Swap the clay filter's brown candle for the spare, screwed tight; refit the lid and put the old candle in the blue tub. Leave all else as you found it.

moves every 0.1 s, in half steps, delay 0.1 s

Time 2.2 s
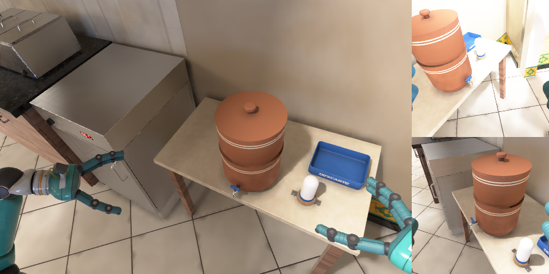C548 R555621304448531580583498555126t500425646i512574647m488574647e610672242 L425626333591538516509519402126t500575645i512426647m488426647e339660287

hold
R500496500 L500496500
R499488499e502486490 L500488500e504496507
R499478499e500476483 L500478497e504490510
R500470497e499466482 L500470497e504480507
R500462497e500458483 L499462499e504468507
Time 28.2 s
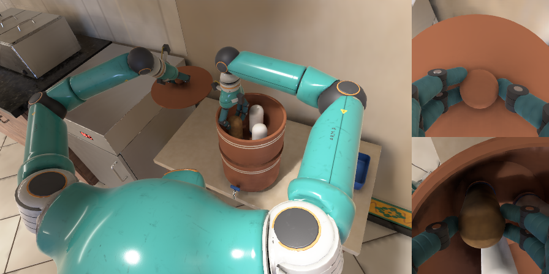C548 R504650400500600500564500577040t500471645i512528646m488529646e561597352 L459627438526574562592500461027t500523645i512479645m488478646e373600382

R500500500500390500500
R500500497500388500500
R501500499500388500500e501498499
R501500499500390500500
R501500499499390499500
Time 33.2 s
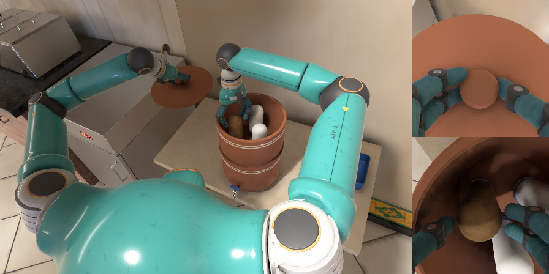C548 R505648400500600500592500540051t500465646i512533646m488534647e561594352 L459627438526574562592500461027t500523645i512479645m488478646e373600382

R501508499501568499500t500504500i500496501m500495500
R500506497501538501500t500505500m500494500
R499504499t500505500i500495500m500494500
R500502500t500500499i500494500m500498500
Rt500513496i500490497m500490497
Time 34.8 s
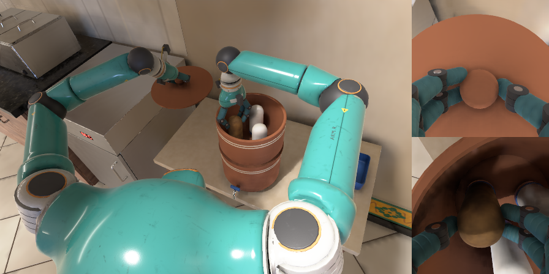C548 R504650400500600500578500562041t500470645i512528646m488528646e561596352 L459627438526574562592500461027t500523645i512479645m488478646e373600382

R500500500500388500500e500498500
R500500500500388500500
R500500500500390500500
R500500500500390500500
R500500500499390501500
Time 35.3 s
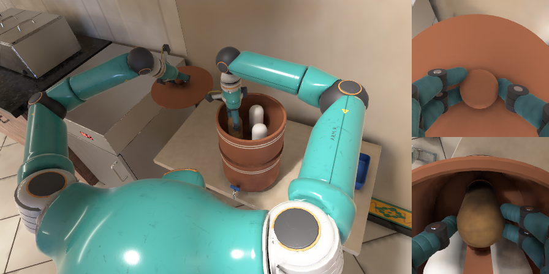C548 R504650400500600500485500599041t500470645i512528646m488528646e561596352 L459627438526574562592500461027t500523645i512479645m488478646e373600382

R500500500497388500500e499496501
R500500500499388499500
R500500500500390500500
R500500500500390500500
R499500501499388499500
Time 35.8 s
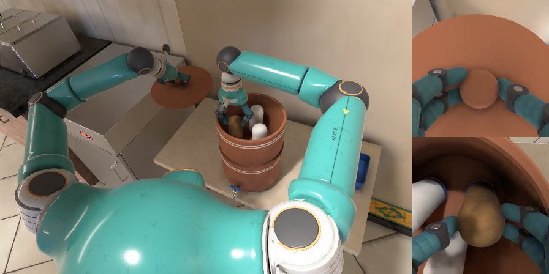C548 R505650399499600500407499536041t500470645i512528646m488528646e562597352 L459627438526574562592500461027t500523645i512479645m488478646e373600382

R499500501500388497500
R499500501499390499500e497496500
R499500501500388497500
R499500501500388497500
R500500500500388500500
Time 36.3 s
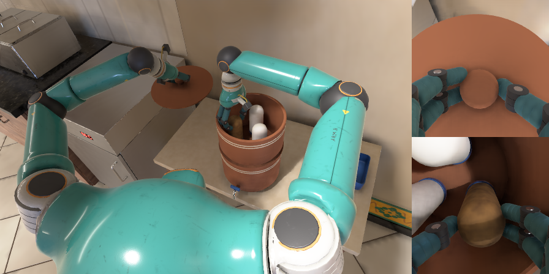C548 R505650400500600500423500436041t500470645i512528646m488528646e562597352 L459627438526574562592500461027t500523645i512479645m488478646e373600382

R500500500500388500500
R500500500501388499500e499494501
R500500500501394499500
R500500500500410500500
R500500500500432500500t500526491i500480494m500479494
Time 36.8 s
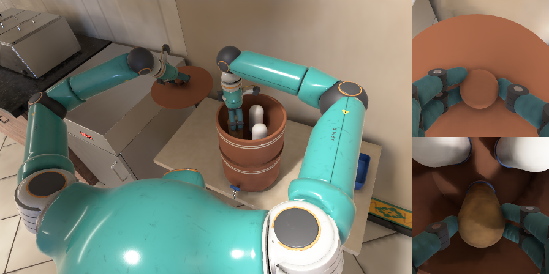C548 R505650400500600500515500401041t500470645i512528646m488528646e562597352 L459627438526574562592500461027t500523645i512479645m488478646e373600382

R500500500500464500500t500509498i500493499m500493499
Rt500499500i500501500m500501500
R500500500501498499500t500498500i500502500m500502500
Rt500497500i500503500m500503500
hold
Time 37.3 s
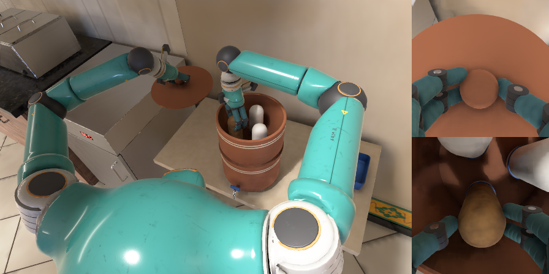C548 R505650400500600500538500407046t500468645i512531647m488531647e561598352 L459627438526574562592500461027t500523645i512479645m488478646e373600382

Rt500498500
Rt500499500
R500498497500504500500t500501500
R500492497500526500500t500501500
R501486499500552500500t500500501i500501500m500501500
R500488500501580501500
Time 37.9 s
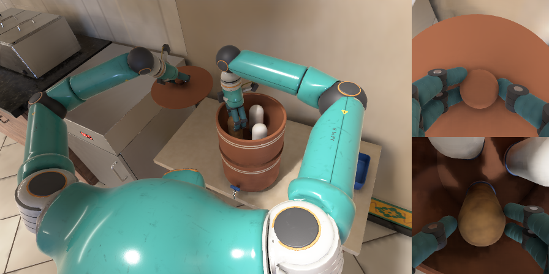C548 R505649400500600500524500403048t500467645i512532647m488533647e561597352 L459627438526574562592500461027t500523645i512479645m488478646e373600382

R499494499501600501500t500499500i500501500e500490500
R500496497500608500500t500499500
R500498497500612500500
R499500499500612500500
R499500499501610499500
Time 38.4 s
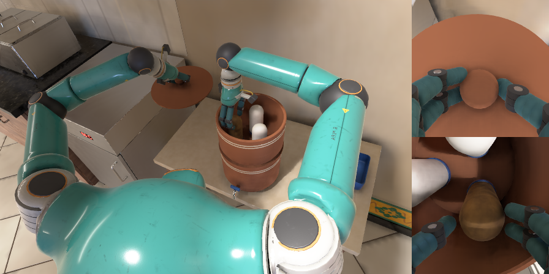C548 R505647400500600500434500425050t500466645i512533647m488533647e561596352 L459627438526574562592500461027t500523645i512479645m488478646e373600382

R499498499501610499500e500492500
R500498497501610501500
R499498499501610501500
R497500500500610500500
R499500499501610499500i500501500e497492500
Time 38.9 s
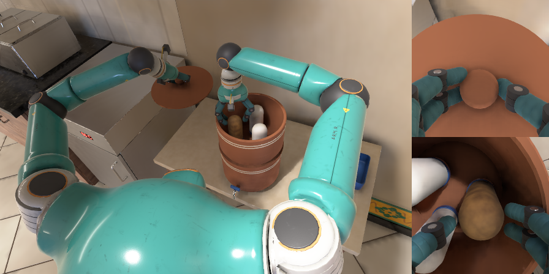C548 R505647400500600500402500520049t500466645i512532647m488533647e562596352 L459627438526574562592500461027t500523645i512479645m488478646e373600382

R499500499501612499500
R499498499500612500500i500503500
R500502497500610500500
R501500499503610500500e501494499
R501498499503610500500
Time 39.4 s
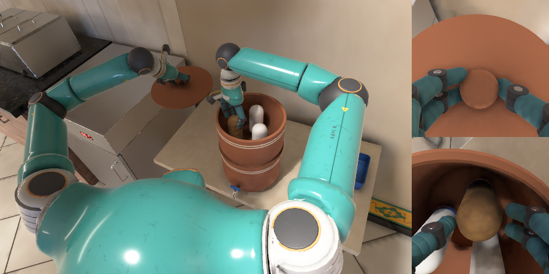C548 R504648400500600500469500595051t500466645i512534647m488533647e561595352 L459627438526574562592500461027t500523645i512479645m488478646e373600382

R499498499500610500500
R499500499500610500500
R499500499503610500500e501492499
R500498497503612500500
R500502497500610500500
